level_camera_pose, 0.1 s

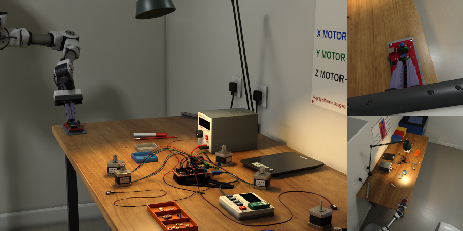R -415 499 2251, 22 75 -63, -94 0 -34, 8. Base. Camera 548, 0 21 98, 100 0 0
R396625813522575437406500466008 B500500500

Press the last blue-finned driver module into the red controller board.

R396627813522576438406499466000
